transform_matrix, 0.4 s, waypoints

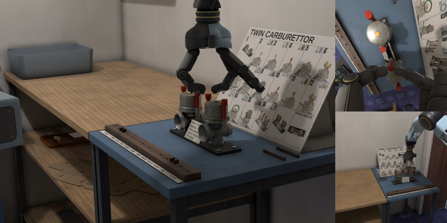R 754 76 937, 0 0 -100, 83 -55 0, 13, tips 0 -19 158, 30 122 159, 0 17 160, -30 124 157. Base. Camera -172 -953 1232, 59 77 -24, 79 -62 -3
matrix: 0.551 0.834 0.002 0.754 0.834 -0.551 0.003 0.076 0.003 0.000 -1.000 0.937; gripper: 0.013; thumb: 0.000 -0.019 0.158; index: 0.030 0.122 0.159; middle: 0.000 0.017 0.160; ring: -0.030 0.124 0.157
base: 0.000 0.000 0.000

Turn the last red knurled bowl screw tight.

matrix: -0.202 0.979 0.000 0.754 0.979 0.202 0.001 0.075 0.001 0.000 -1.000 0.935; thumb: 0.000 -0.020 0.158; index: 0.030 0.126 0.156
